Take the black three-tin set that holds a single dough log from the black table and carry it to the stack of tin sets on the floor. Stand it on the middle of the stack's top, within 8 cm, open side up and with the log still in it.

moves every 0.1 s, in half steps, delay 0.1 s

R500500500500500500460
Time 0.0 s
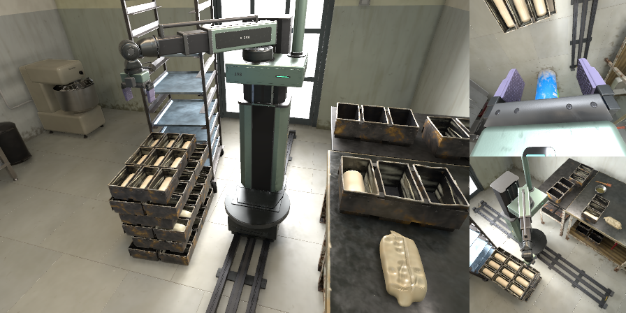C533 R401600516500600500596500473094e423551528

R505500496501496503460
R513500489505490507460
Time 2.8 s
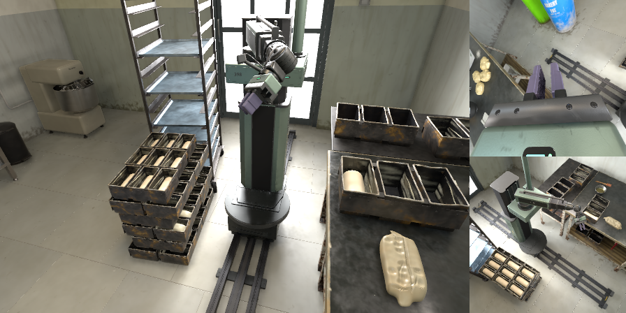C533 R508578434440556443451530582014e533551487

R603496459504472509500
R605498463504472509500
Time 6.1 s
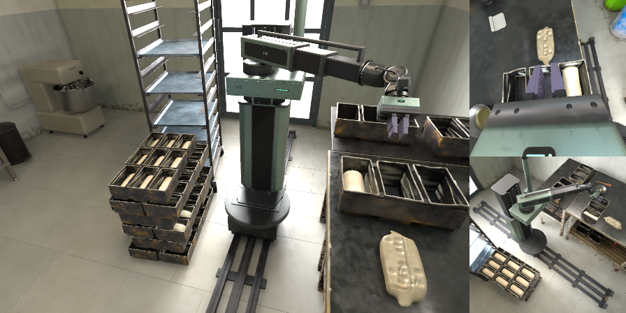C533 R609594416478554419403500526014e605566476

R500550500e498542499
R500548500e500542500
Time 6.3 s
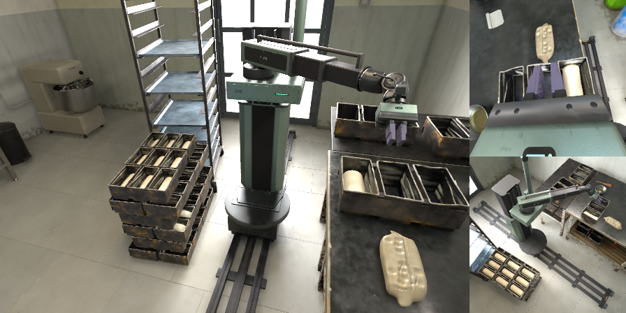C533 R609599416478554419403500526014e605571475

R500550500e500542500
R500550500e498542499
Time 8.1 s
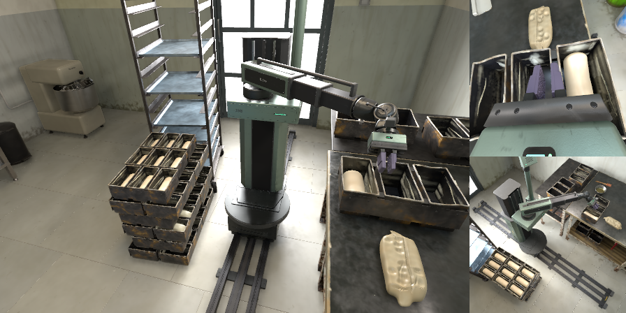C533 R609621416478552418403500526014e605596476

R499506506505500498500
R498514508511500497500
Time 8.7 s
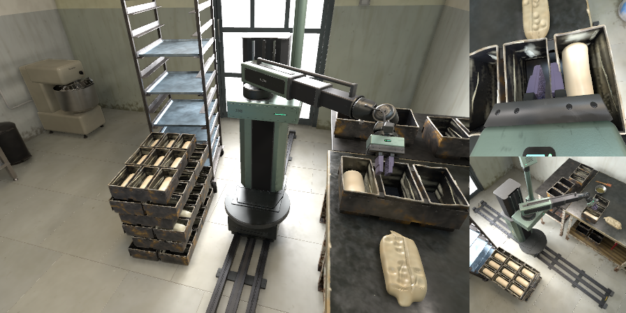C533 R609626418480563425403500526014e604596474

R499512502511500497500
R495504502
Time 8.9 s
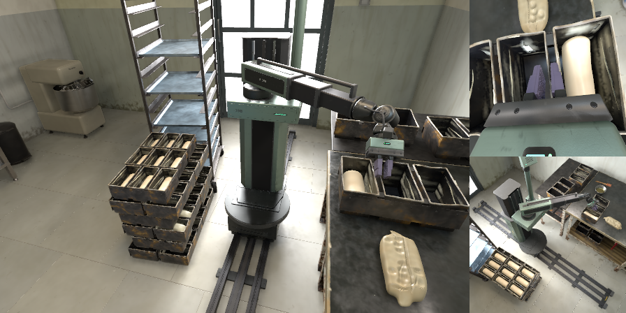C533 R609629418481568429403500526014e603596473

hold
hold
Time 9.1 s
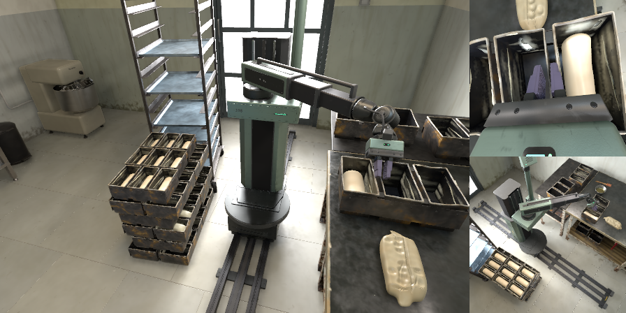C533 R609629418482569430403500526011e603595472

hold
hold
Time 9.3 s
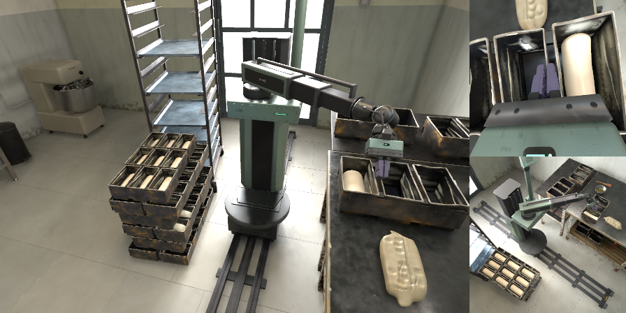C533 R609629418482569430403501526003e603595472

hold
R497496501
R497484501e500486500
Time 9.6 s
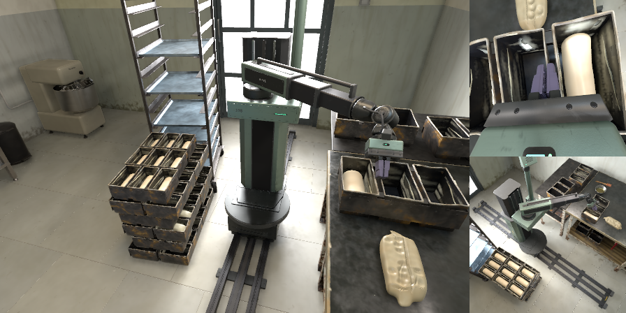C533 R609629418482569430403501526003e603595472

R497466501e503468499
R498450504e504458502
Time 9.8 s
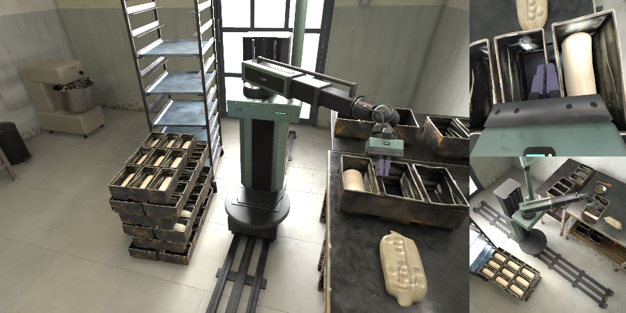C533 R608627418482570431403501526003e602594472

R502434505e505456512
R502432505e504456514
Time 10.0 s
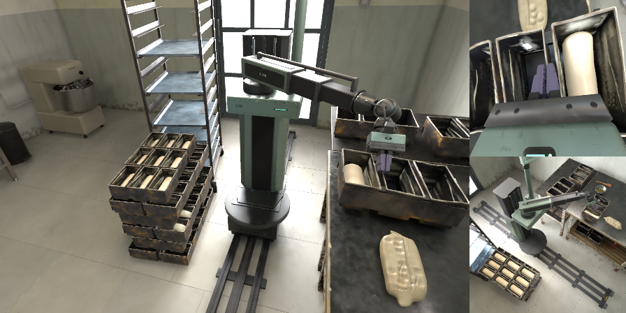C533 R608622418481569430403499526003e603589472

R500438504e501456507
R500444504e501458503
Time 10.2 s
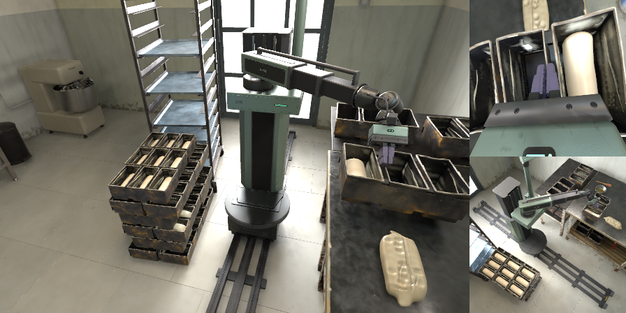C533 R608616418481567429403500526003e603584473

R500448504e501458503
R500458504e500462500
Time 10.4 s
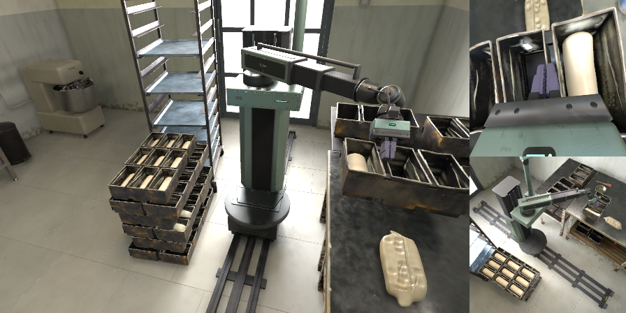C533 R608610418481568429403500526003e603577473

Re498480495
hold
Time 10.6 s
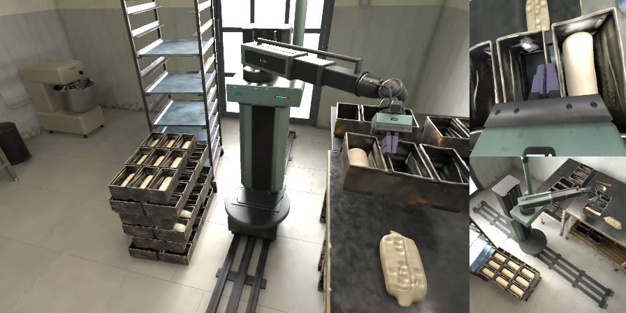C533 R608607418481570431403500526003e603574473

hold
hold
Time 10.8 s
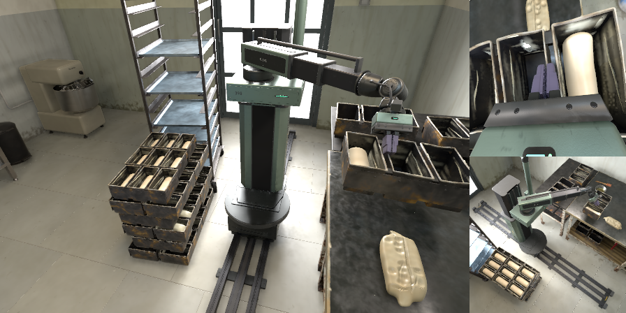C533 R608607418481570431403500526003e603573472

R500496504498500499500
R498496504
R483496502498502499500
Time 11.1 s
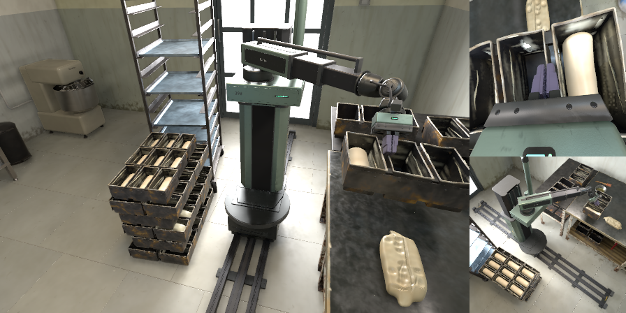C533 R608607418481569430403500526003e603573472

R464496499498504499500
R444498500500506500500
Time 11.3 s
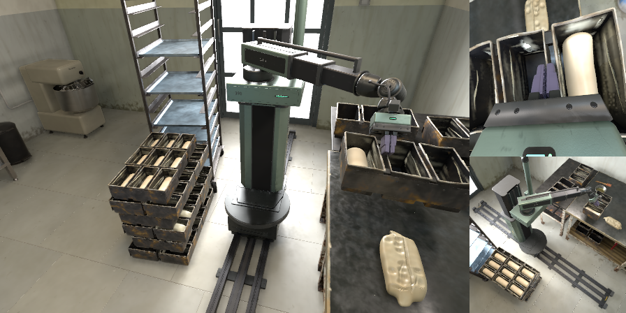C533 R604607418480569431404500527003e600573472

R428498498500508500500
R408496499498510499500
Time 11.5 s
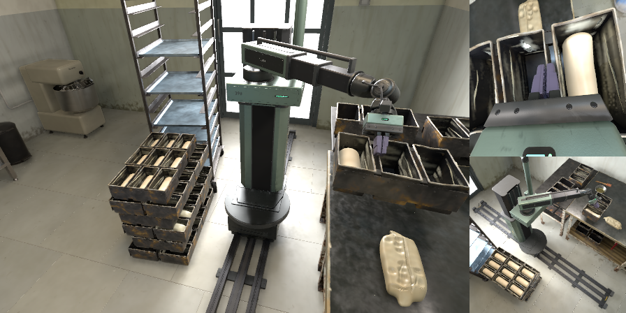C533 R597607417478570431405500530003e594573471

R394496500498512499500
R388498502500512500500
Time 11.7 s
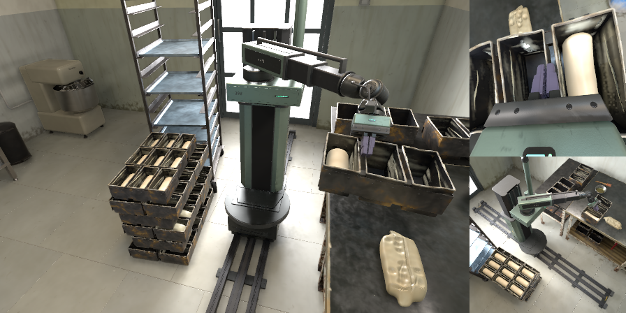C533 R588607416476569432406500533003e589573471

R389498505500512500500
R392496508498512499500
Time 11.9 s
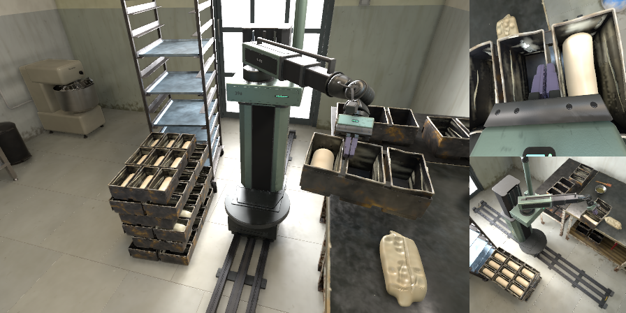C533 R576607416473570433407500537003e580573471

R390496512497512501500
R391498515499512502500
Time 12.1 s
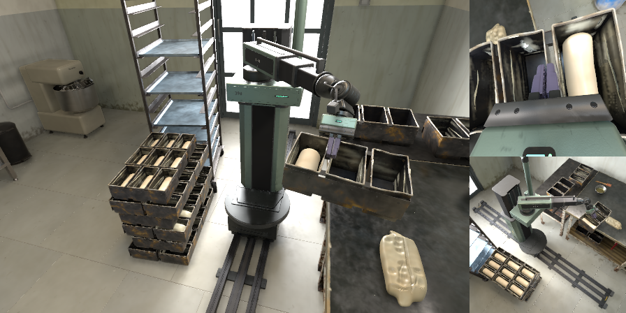C533 R563607417470569434409500541003e570573472

R391498517500514500500
R392498520498514499500
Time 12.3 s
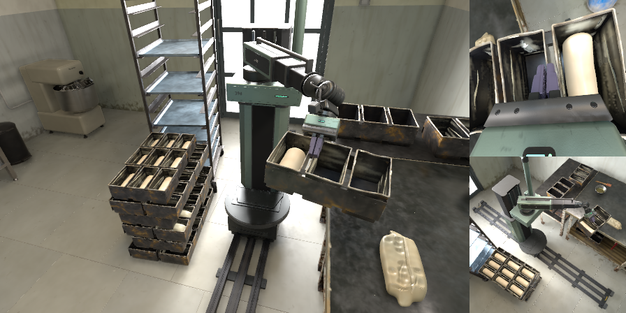C533 R551607418467569436411500546003e561573473

R390498524498514499500
R390498528500514500500
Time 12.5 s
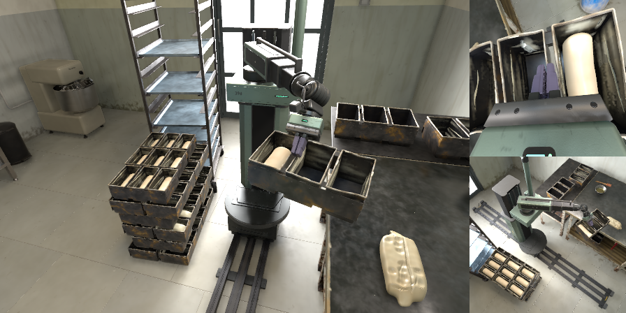C533 R539607419464569437413500550003e552573474

R394498530499514502500
R396498533499514502500
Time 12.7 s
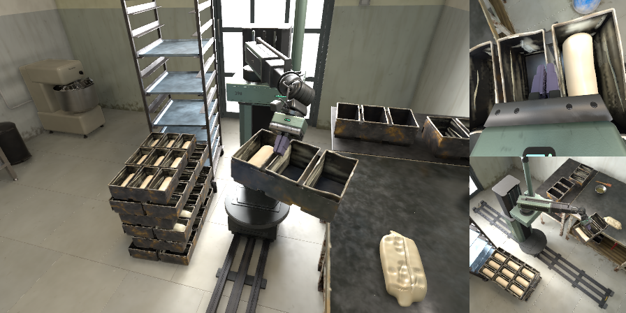C533 R526607422461569440416500555003e543573476

R395498535498514499500
R395498540498514499500
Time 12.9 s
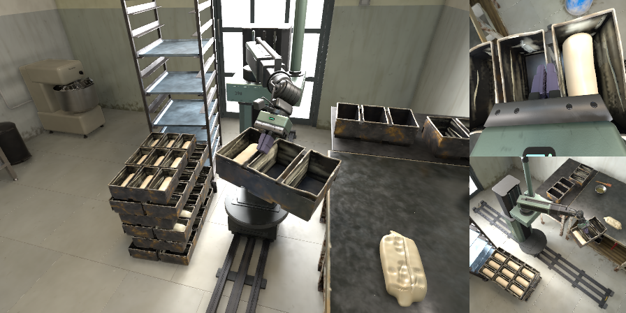C533 R511607426457569442420500560003e530573479

R399498542500514500500
R400498544499514502500
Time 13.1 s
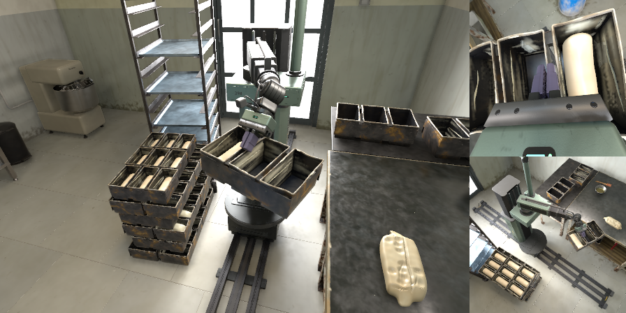C533 R500607430454570445423500564003e522573482

R401498547497516501500
R400498551498516499500
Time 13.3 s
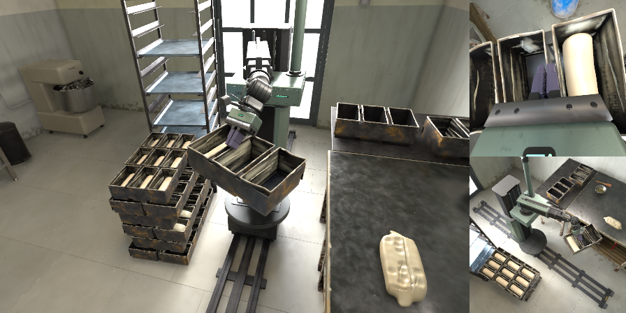C533 R491607434451569447426500567003e518573484

R403498555500514500500
R405496556500514500500
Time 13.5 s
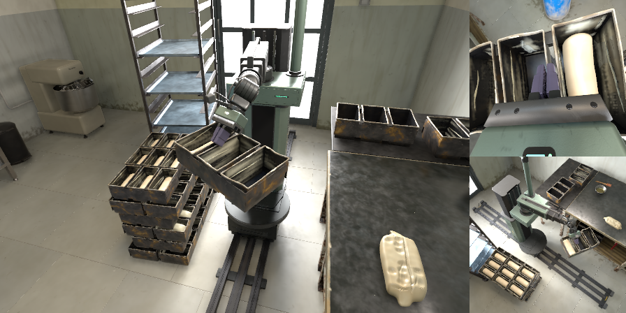C533 R480607439449570449430501571003e510574488

R406498559499516502500
R408498562500518500500
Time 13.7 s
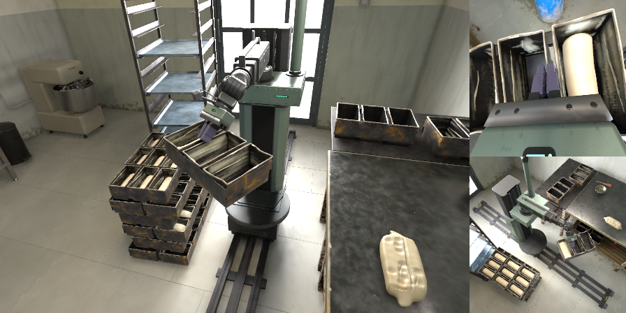C533 R469607445446569452434500575003e503573492

R409498565500516500500
R413498567500516500500
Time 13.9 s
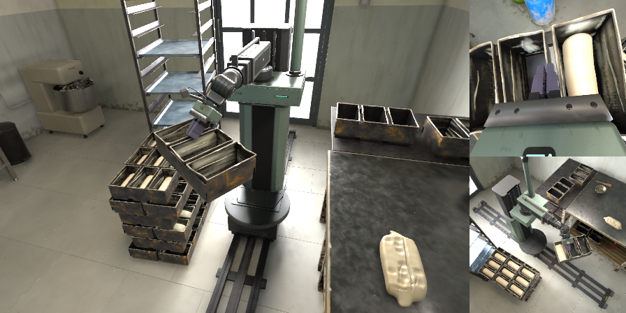C533 R458607452443569456439500579003e496573496

R415498571499516502500
R417496572497516501500
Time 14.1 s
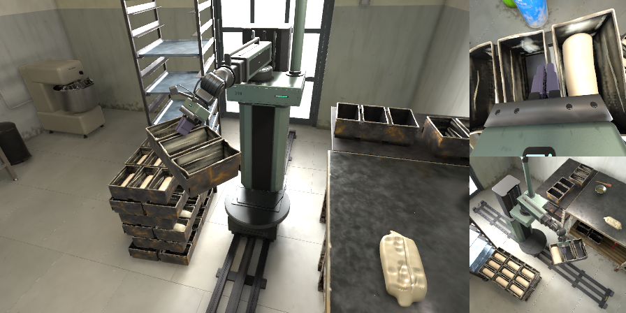C533 R448607459440570460444500583003e489573501

R418498574498516499500
R420498578500518500500
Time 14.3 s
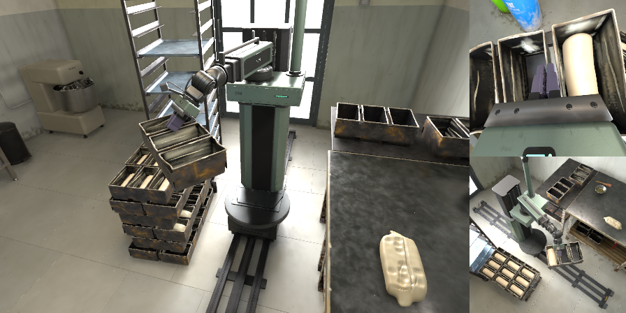C533 R438607467438569463449500586003e482573506

R424498580500518500500
R427498583500516500500
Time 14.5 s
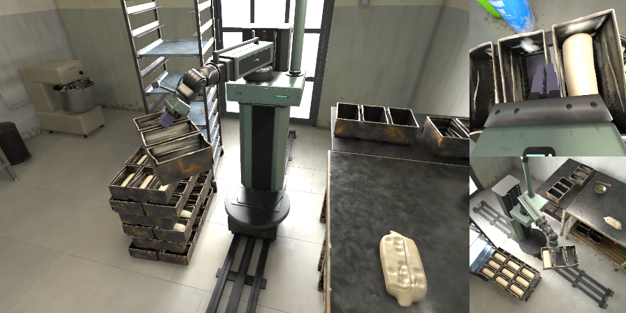C533 R429607475436569467455500589003e476573511

R427498586499516502500
R431496588499518502500
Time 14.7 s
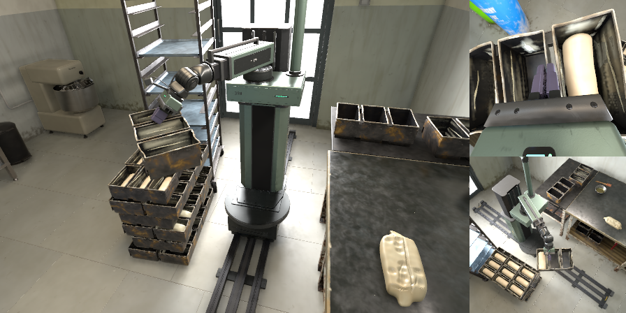C533 R421607485434570471460500592003e470573516

R435498588500518500500
R436498591500518500500
